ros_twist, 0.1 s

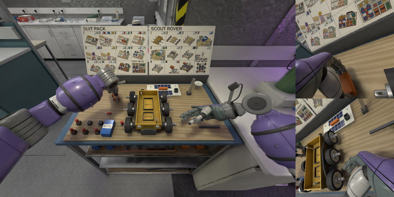R 421 -164 946, -30 90 -32, 71 -2 -70, 76, tips 15 1 124, 24 92 125, 6 92 126, -10 41 66. L 634 194 882, 1 0 -100, -91 -42 -1, 51, tips 15 -13 124, 23 -80 125, 6 -80 125, -10 -43 56. Base. Head 0 45. Camera 165 0 1324, 71 0 -70, 0 -100 0

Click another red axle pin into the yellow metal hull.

right_twist: {linear: {x: 0.000, y: 0.000, z: 0.000}, angular: {x: 0.00, y: 0.00, z: 0.00}}
right_gripper: {position: 0.076}
right_thumb: {thumb_x: 0.000, thumb_y: 0.000, thumb_z: 0.000}
right_index: {index_x: 0.000, index_y: 0.000, index_z: 0.000}
right_middle: {middle_x: 0.000, middle_y: 0.000, middle_z: 0.000}
right_ring: {ring_x: 0.000, ring_y: 0.000, ring_z: 0.000}
left_twist: {linear: {x: 0.000, y: 0.000, z: 0.000}, angular: {x: 0.00, y: 0.00, z: 0.00}}
left_gripper: {position: 0.036}
left_thumb: {thumb_x: -0.005, thumb_y: 0.056, thumb_z: 0.010}
left_index: {index_x: 0.004, index_y: -0.030, index_z: 0.005}
left_middle: {middle_x: 0.001, middle_y: -0.029, middle_z: 0.007}
left_ring: {ring_x: 0.000, ring_y: 0.000, ring_z: 0.000}
cmd_vel: {linear: {x: 0.000, y: 0.000}, angular: {z: 0.00}}
head: {pan: 0.00, tilt: 0.00}
